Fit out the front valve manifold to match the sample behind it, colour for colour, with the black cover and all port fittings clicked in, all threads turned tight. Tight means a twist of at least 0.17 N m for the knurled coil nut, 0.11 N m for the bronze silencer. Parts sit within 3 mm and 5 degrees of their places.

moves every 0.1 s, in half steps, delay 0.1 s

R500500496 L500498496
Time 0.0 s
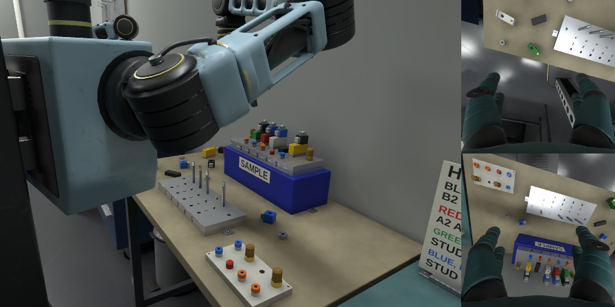C517 R500528449500600500427500568112t519434631i519566631m481566631r481434631e535486381 L423540499500600500573500432111t519566631i519434631m481434631r481566631e354511479

L502500498
L506504503504500498500
L517510514507502493500
L533520527511504489500
L546530540517508486500
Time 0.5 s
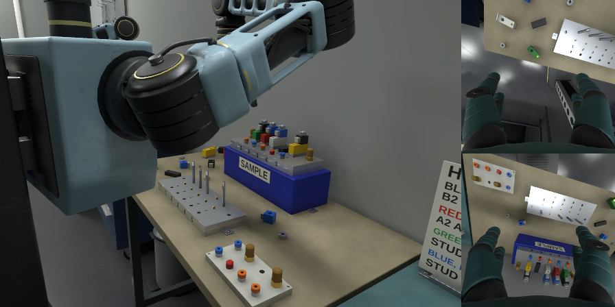C517 R499528448500600500427500568112t519434631i519566631m481566631r481434631e535486382 L426542502503600503572500431111t519566631i519434631m481434631r481566631e355511479

L562540554524512482500
L573546567532516477500
L584552576538522474500
L595556583545532471500
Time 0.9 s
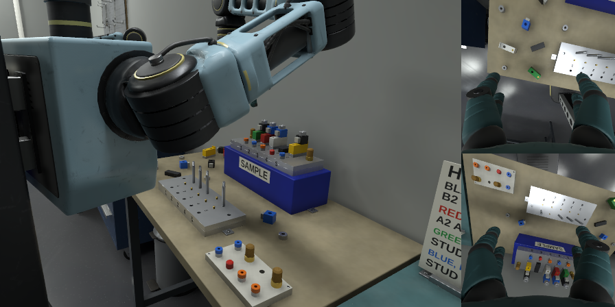C517 R500528448500600500427500568112t519434631i519566631m481566631r481434631e535486382 L437549513514597517567503426111t519566631i519434631m481434631r481566631e358509481

L605560582551542469500
L614564575557554468500
L622564558561566468500e530516521
L630558537567578467500
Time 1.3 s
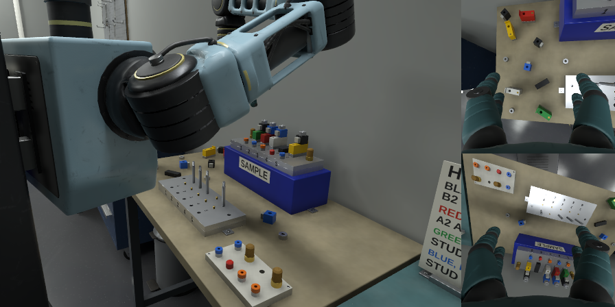C517 R500528449500600500427500568112t519434631i519566631m481566631r481434631e535486382 L457560528537585537545519413111t519566631i519434631m481434631r481566631e363508484

L636532517577588462500
L637480501590598457500
R500498496 L629424479602602454500
L610390451606606455500e509510505
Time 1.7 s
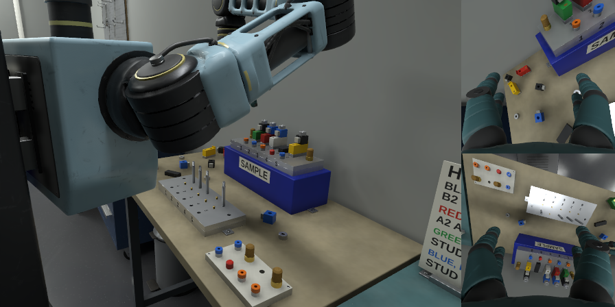C517 R500528449500600500427500568112t519434631i519566631m481566631r481434631e535486382 L478561531569558543511550414111t519566631i519434631m481434631r481566631e367511487

L586390417605610464500
L559416388607616479500e511498505
L531452370614624495500e515500507
L505490367626630510500e517502508
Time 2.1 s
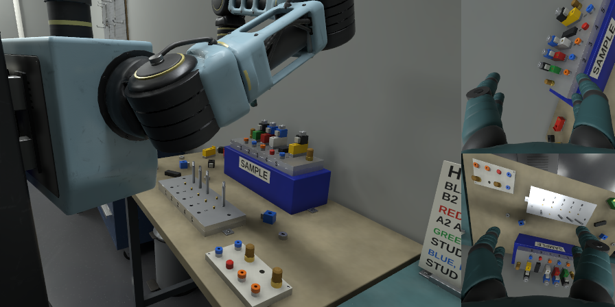C517 R500528448500600500427500568112t519434631i519566631m481566631r481434631e535486382 L494543515597523507480594473111t519566631i519434631m481434631r481566631e369511488

L478526382639632521500e523498510
L453554412643632528500e531498513
L429574455640628534500e533494513
L411580499631620541500e533498513
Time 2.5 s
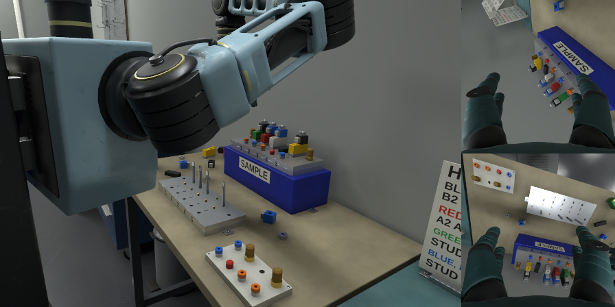C517 R500528448500600500427500568112t519434631i519566631m481566631r481434631e535486382 L488550498580550466482574565111t519566631i519434631m481434631r481566631e373511490

L399576538615610547500e535498513
L396562566600596553500e533496511
L396544583584580556500e533498511
L402524586572566557500e531496509
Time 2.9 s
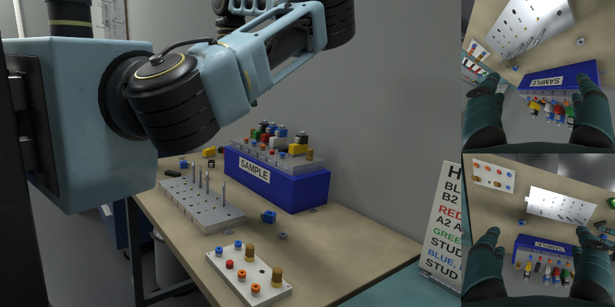C517 R500528449500600500427500568112t519434631i519566631m481566631r481434631e535486382 L470562506540587473518522596111t519566631i519434631m481434631r481566631e377511491

L411508581560552554500e527496507
L425496572547540548500e523496506
L437490558534528541500e521502506
L454488543525520530500
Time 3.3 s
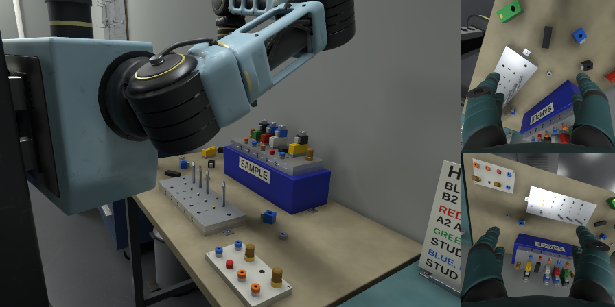C517 R500528448500600500427500568112t519434631i519566631m481566631r481434631e535486382 L455564520509599493540502592111t519566631i519434631m481434631r481566631e380511492

L470492525516512521500
L485494512
L494496503
hold
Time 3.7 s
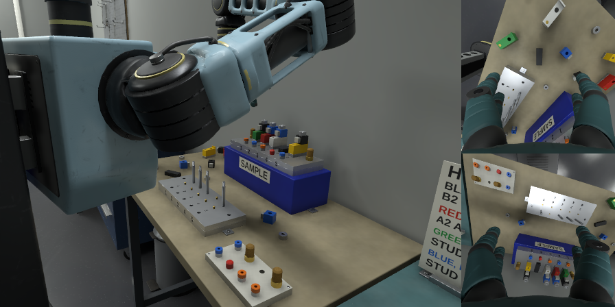C517 R500528449500600500427500568112t519434631i519566631m481566631r481434631e535486382 L451563523501600500545500589111t519566631i519434631m481434631r481566631e381511492

hold
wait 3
L499496494
hold
hold
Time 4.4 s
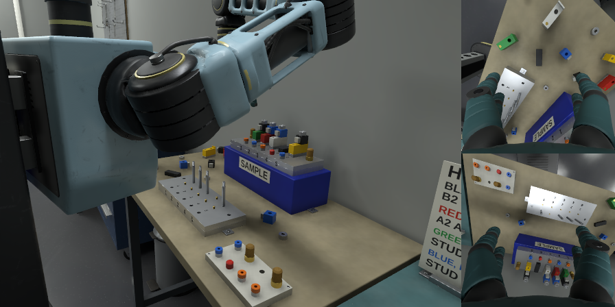C517 R500528449500600500427500568112t519434631i519566631m481566631r481434631e535486382 L451563523500600500545500589111t519566631i519434631m481434631r481566631e381511492

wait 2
R504500502504502500500
R509502513512510497500
R519504530522522496500
R531504549536534494500
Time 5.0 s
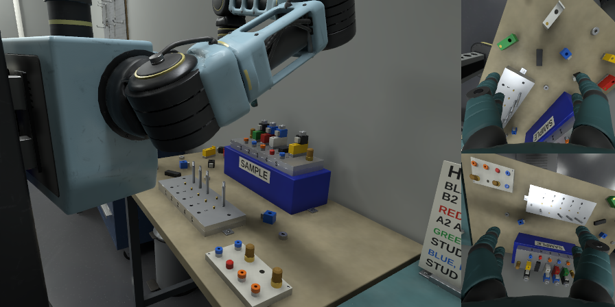C517 R500528450501600502428499570112t519434631i519566631m481566631r481434631e535486381 L451562523500600500545500589111t519566631i519434631m481434631r481566631e381510492

R545500570552544495500
R557492589568552497500
R564476602583556502500
R567454608597554509500
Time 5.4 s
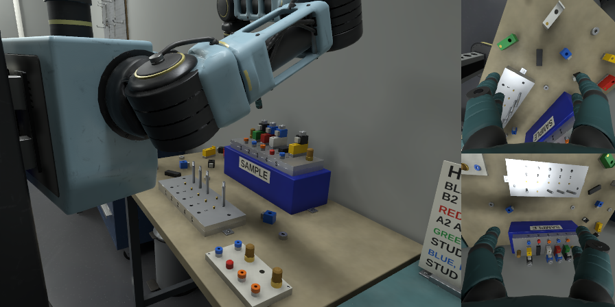C517 R507529461506596526446481582112t519434631i519566631m481566631r481434631e537486379 L451562523500600500545500589111t519566631i519434631m481434631r481566631e381510492

R561430607608546518500
R546406596617532529500e537532450
R521386574620514538500e537532444
R486376542615488547500e536532438
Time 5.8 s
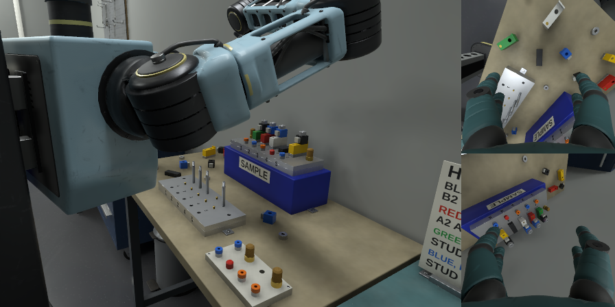C517 R518516483513562578476426563112t519434631i519566631m481566631r481434631e544491370 L451562523500600500545500589111t519566631i519434631m481434631r481566631e381511492

R444382501603460550500e534532434
R405404457583434548500e532536433
R381442413560412538500e529540429 L500498496
R382484379534402517500e525542427
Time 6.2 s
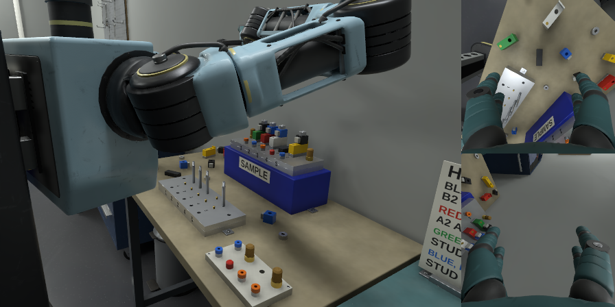C517 R508496485483510598495401509112t519434631i519566631m481566631r481434631e549496359 L451562523500600500545500589111t519566631i519434631m481434631r481566631e381511492

R402534357511400489500e521544426
R435582346494410462500e516546422
R475626344478422442500e510542423
R515664346461436429500e505536425
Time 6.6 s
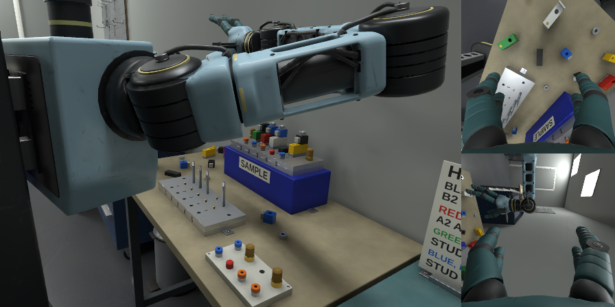C517 R491501461435505576488401497112t519434631i519566631m481566631r481434631e552503345 L451562523500600500545500589111t519566631i519434631m481434631r481566631e381511492

R556690350444454421500e499532430
R594696352431472416500e496528434
R626688355423490415500e492522440
R649666357422506417500e490522443
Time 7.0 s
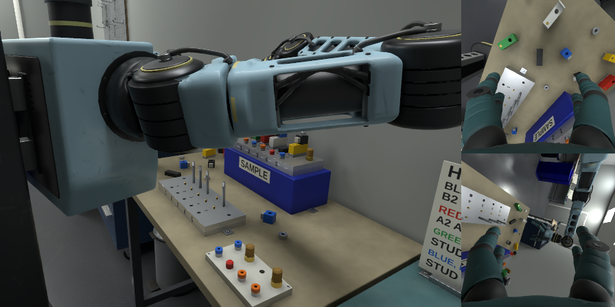C517 R500533436432554549446418516112t519434631i519566631m481566631r481434631e552508332 L451562523500600500545500589111t519566631i519434631m481434631r481566631e381511492

R659636360424518421500e489518451
R656604366430526426500e488512459
R645576375437530434500e489508467
R626550389446532443500e491512473
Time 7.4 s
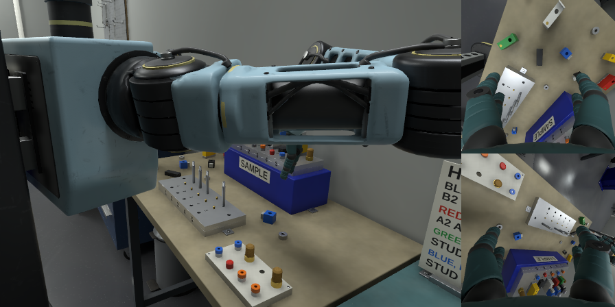C517 R527556413468592524422460548112t519434631i519566631m481566631r481434631e549511322 L451562523500600500545500589111t519566631i519434631m481434631r481566631e381511492

R601532406455530452500
R577518426466524463500
R549510449477516474500
R527502471486508483500
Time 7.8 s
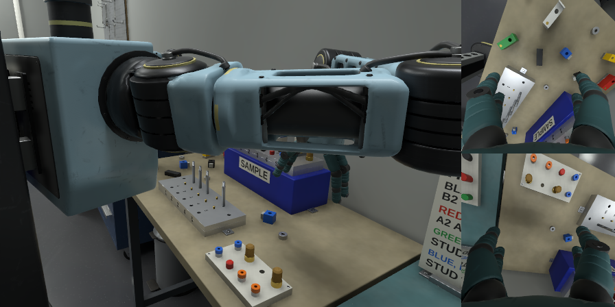C517 R545562398495600504425493566112t519434631i519566631m481566631r481434631e548513319 L451562523500600500545500589111t519566631i519434631m481434631r481566631e381511492

R511500487493504491500
hold
hold
hold
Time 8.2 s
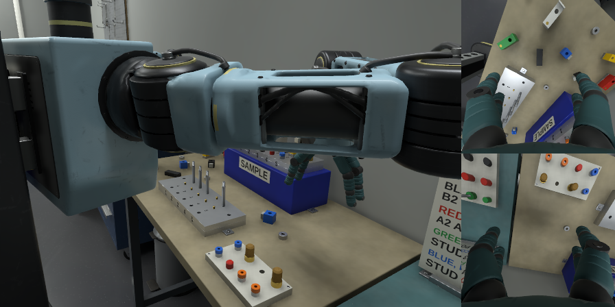C517 R547562395500600500427500568112t519434631i519566631m481566631r481434631e548513319 L451562523500600500545500589111t519566631i519434631m481434631r481566631e381511492

hold
R498500496
R496498496
hold
R498498496
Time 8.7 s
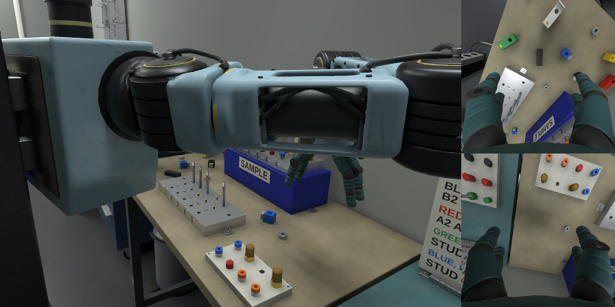C517 R547562395500600500427500568112t519434631i519566631m481566631r481434631e548513318 L451562523500600500545500589111t519566631i519434631m481434631r481566631e381511492

hold
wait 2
L500500498t500492500i500508500m500508500r500492500
L500504498t500488500i500512500m500512500r500488500
L500510498t500489500i500512500m500512500r500489500
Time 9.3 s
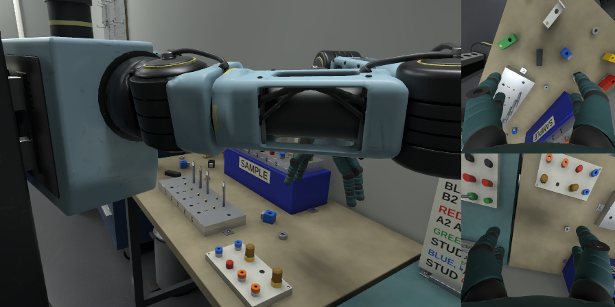C517 R547562395500600500427500568112t519434631i519566631m481566631r481434631e548513318 L451562523500600500545500589102t519558631i519440631m481440631r481559632e381511492

L498514498t500489500i500511500m500511500r500489500
L500522498t500489500i500511500m500511500r500489500
L500528498t500489500i500511500m500511500r500489500
L502534498t500489500i500511500m500511500r500489500
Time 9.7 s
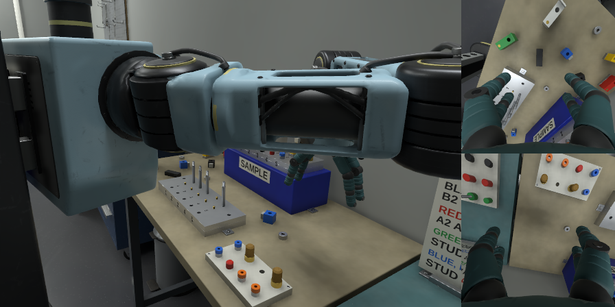C517 R547562395500600500427500568112t519434631i519566631m481566631r481434631e548513318 L452566523500600500545500589074t519545631i519454631m481454631r481546631e381512492

L502540498t500489500i500511500m500511500r500489500
L502546498t500489500i500511500m500511500r500489500
L502550498t500488500i500511500m500511500r500489500
L502552500t500489500i500512500m500512500r500488500
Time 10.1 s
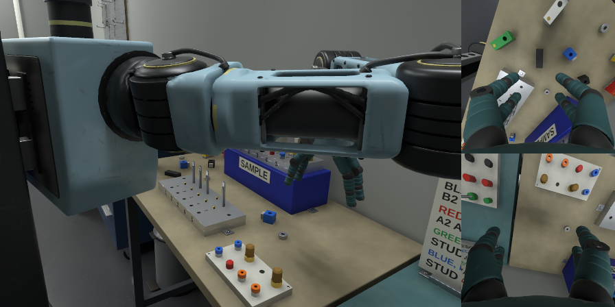C517 R547562395500600500427500568112t519434631i519566631m481566631r481434631e548513318 L452574523500600500545500589048t519531632i519466632m481466632r481534632e382514493

L502554498t500494500i500505500m500505500r500493500
L502556498t500497499i500506499m500506499r500494499
L500556498t500496499i500505499m500505499r500495499
L500556498t500492498i500512497m500512497r500489497
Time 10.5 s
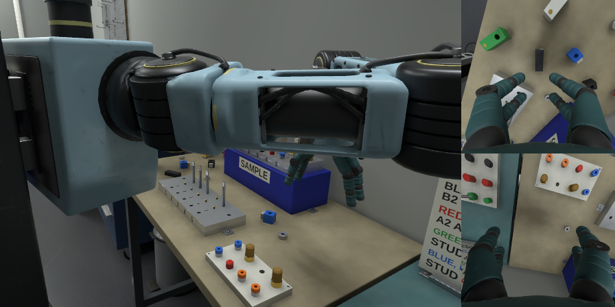C517 R547562395500600500427500568112t519434631i519566631m481566631r481434631e548513318 L453583523500600500545500589032t519523631i519474631m481474631r481525631e383517493

L502554500t500498499i500504499m500504499r500496499
L502550498t500503501i500499501m500499501r500501501
L502546498
L502540498
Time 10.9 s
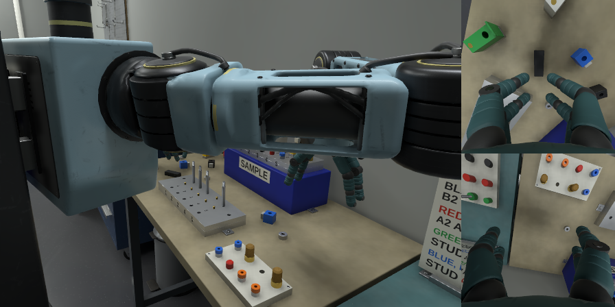C517 R547562395500600500427500568112t519434631i519566631m481566631r481434631e548513318 L453592523500600500545500589029t519523631i519478631m481478631r481522631e385520493

L500536498
L500528498
L500522498
L500516498
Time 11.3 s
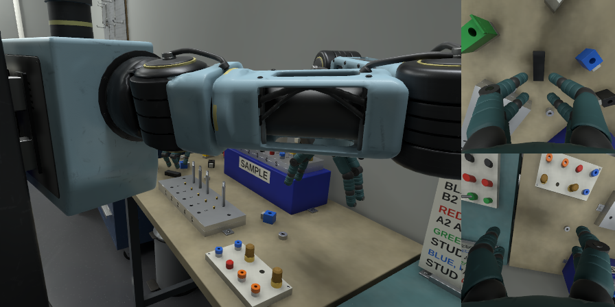C517 R547562395500600500427500568112t519434631i519566631m481566631r481434631e548513318 L454598523500600500545500589030t519523631i519477631m481477631r481523631e386521493

L500510498
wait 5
L498500500
hold
L498500500500500502500
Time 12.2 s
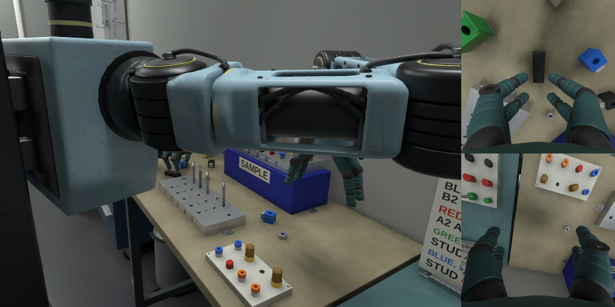C517 R547562395500600500427500568112t519434631i519566631m481566631r481434631e548513318 L454599523500600500545500589030t519523631i519477631m481477631r481523631e386522493

L498498500
hold
hold
hold
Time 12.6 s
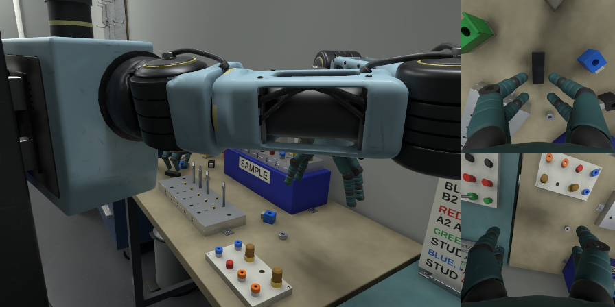C517 R547562395500600500427500568112t519434631i519566631m481566631r481434631e548513318 L454599523499600500545500589030t519523631i519477631m481477631r481523631e387522494

L500506498
L500516496500500498500
L500528496e508506501
L500534498e512506501
L500530498
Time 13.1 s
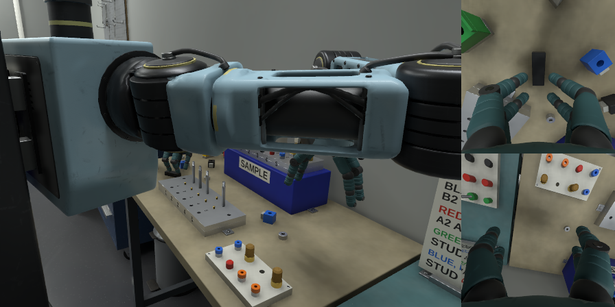C517 R547562395500600500427500568112t519434631i519566631m481566631r481434631e548513318 L454603523500600500545500589030t519523631i519477631m481477631r481523631e387523494

L498522498t500494500i500506500m500506500r500494500
L498514498
Lt500494500i500506500m500506500r500494500
Lt500494500i500506500m500506500r500494500
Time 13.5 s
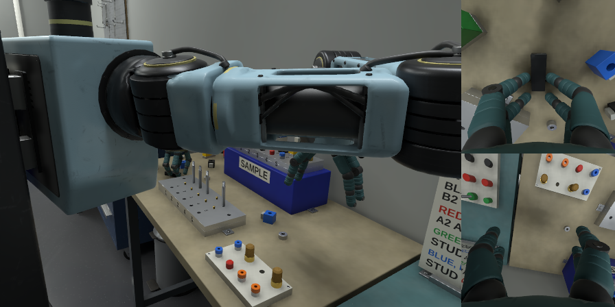C517 R547562395500600500427500568112t519434631i519566631m481566631r481434631e548512318 L454606523500600500545500589020t519518631i519482631m481482631r481518631e388524494

Lt500497499i500504499m500504499r500496499
Lt500494497i500510496m500509496r500491496
Lt500490495i500516493m500513494r500487494
Li500517493m500512495r500488495
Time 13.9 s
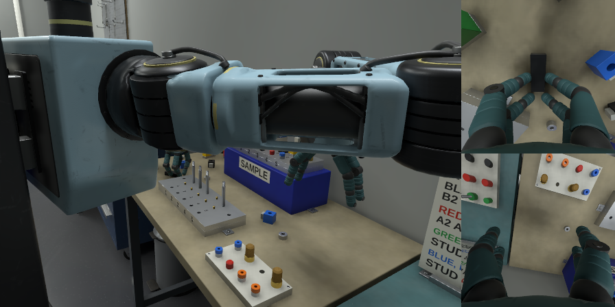C517 R547562395500600500427500568112t519434631i519566631m481566631r481434631e548512318 L454606523500600500545500589017t519516631i519483631m481491628r481509628e388524494

L500494498t500489496i500517493m500509496r500491496
L499484492502504500500m500506498r500494498
L500472482502510500500
L502452456500530500500
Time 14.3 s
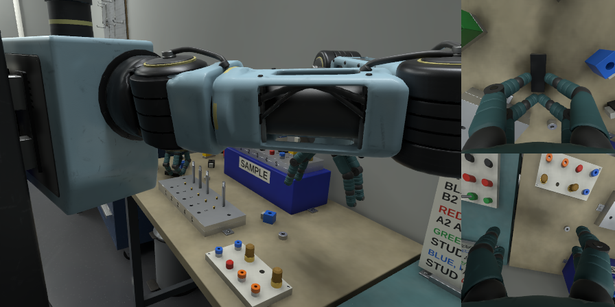C517 R547562395500600500427500568112t519434631i519566631m481566631r481434631e548512318 L454605523500600500546500589016t519516630i519483631m481494627r481506627e388523494

L507430425500552500500
L513406390500578500500
L521392363500600500500
L529390348498614502500
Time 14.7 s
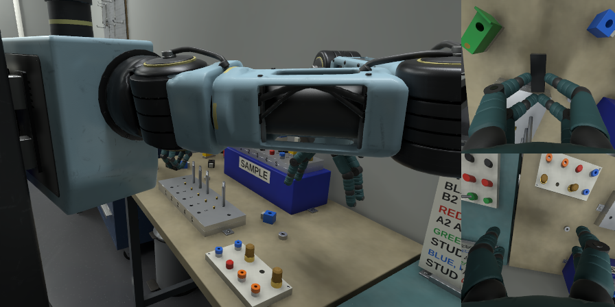C517 R547562395500600500427500568112t519434631i519566631m481566631r481434631e548512318 L456591507501600501577499564016t519516630i519483631m481494628r481506628e382519493

Re500500500 L535400348498622502500e527466505
L544424353498624502500e551470509
L553448360498626502500e571478511
L562470369498626502500e593486509
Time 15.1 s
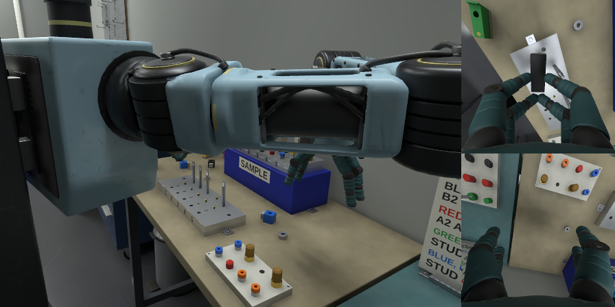C517 R547562395500600500427500568112t519434631i519566631m481566631r481434631e548512318 L462577485501600501600499508016t519516630i519483631m481494628r481506628e385514494

L570488379498624502500e611488503
L576506392498618500500
L577524406498608500500
L567550427498588500500
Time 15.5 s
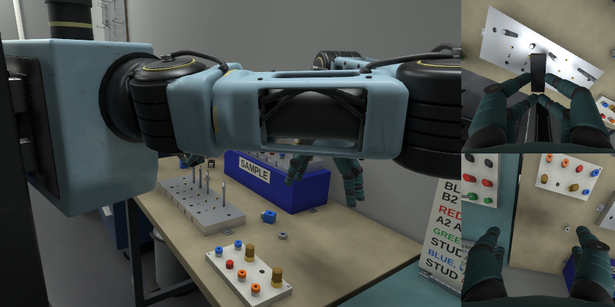C517 R547562395500600500427500568112t519434631i519566631m481566631r481434631e548513318 L476576464500600501576501435016t519516630i519483631m481494628r481506628e407513494

L551572447498566500500
L529584469498540498500
L513586485
L502570496
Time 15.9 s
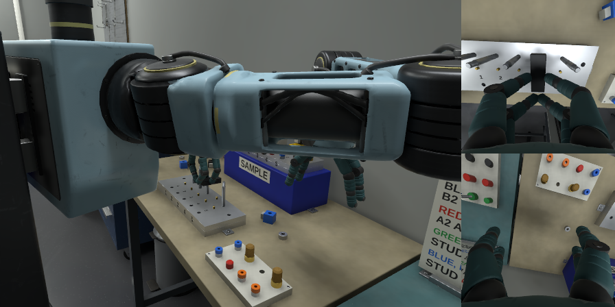C517 R547562395500600500427500568112t519434631i519566631m481566631r481434631e548513318 L484589457499600500554500416016t519516630i519483631m481494628r481506628e417519492

L498550498
L498528498
hold
hold
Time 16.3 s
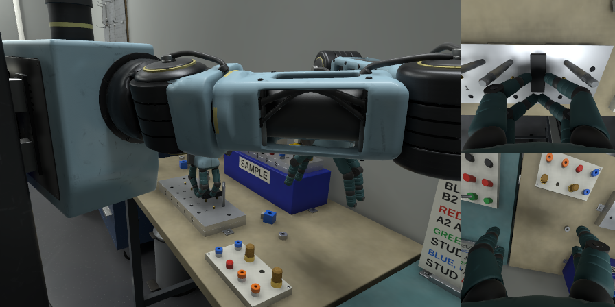C517 R547562395500600500427500568112t519434631i519566631m481566631r481434631e548513318 L484596457500600500553500415016t519516630i519483631m481494628r481506628e418522492

hold
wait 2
L498500500504500496500
L498504498505500493500t500490497i500518492m500506497r500494497
L498506498
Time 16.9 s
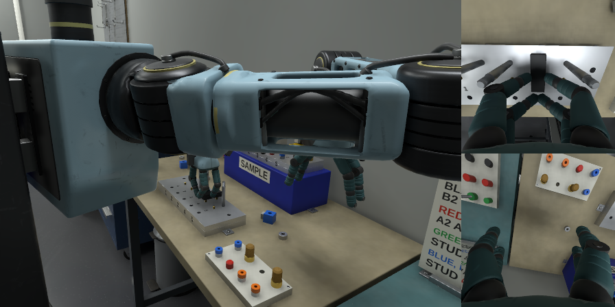C517 R547562395500600500427500568112t519434631i519566631m481566631r481434631e548513318 L484596457502600501554500416016t519516630i519483631m481494628r481506628e418522492

L496508498
L496508500
L498508500
hold
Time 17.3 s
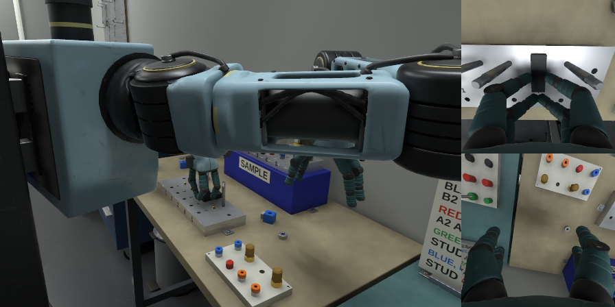C517 R547562395500600500427500568112t519434631i519566631m481566631r481434631e548513318 L484598457503600502554500416016t519517631i519484631m481494628r481506628e418523492

hold
hold
hold
L498502498t500482493i500526487m500515492r500485492
Lt500474487i500537477m500526482r500474482
